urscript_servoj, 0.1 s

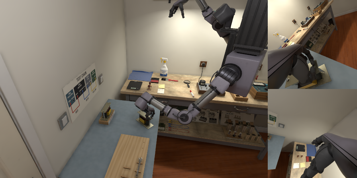R joints 137 -21 7 4 -106 21, 555 -37 1726, 0 0 -100, 100 0 0, 96, tips 15 -12 123, 26 105 124, 5 106 125, -16 106 122, -40 102 103. L joints 20 33 82 70 -103 -85, 464 396 991, 0 0 -100, -1 100 0, 0, tips 15 -35 109, 21 -54 110, 5 -45 63, -12 -43 56, -28 -40 51. Torso joints 773. Base. Camera -133 1225 1857, 59 -63 -50, -74 -67 -2
servoj([2.3898, -0.3581, 0.1164, 0.0629, -1.8491, 0.3707]) # right
rq_move(0) # right
set_thumb([0.015, -0.012, 0.123]) # right
set_index([0.026, 0.105, 0.124]) # right
set_middle([0.005, 0.106, 0.125]) # right
set_ring([-0.016, 0.106, 0.122]) # right
set_little([-0.040, 0.102, 0.103]) # right
servoj([0.3542, 0.5756, 1.4340, 1.2148, -1.8015, -1.4770]) # left
rq_move(255) # left
set_thumb([0.015, -0.035, 0.109]) # left
set_index([0.021, -0.054, 0.110]) # left
set_middle([0.005, -0.045, 0.063]) # left
set_ring([-0.012, -0.043, 0.056]) # left
set_little([-0.028, -0.040, 0.051]) # left
set_torso([0.773])
set_base([0.000, 0.000, 0.0000])

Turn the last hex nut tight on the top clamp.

servoj([2.3885, -0.3581, 0.1190, 0.0623, -1.8504, 0.3706]) # right
servoj([0.3116, 0.6013, 1.4806, 1.2363, -1.7188, -1.3703]) # left
rq_move(254) # left
set_thumb([0.015, -0.034, 0.109]) # left
set_index([0.021, -0.055, 0.110]) # left
set_middle([0.005, -0.044, 0.064]) # left
set_ring([-0.012, -0.043, 0.057]) # left
set_little([-0.028, -0.039, 0.051]) # left
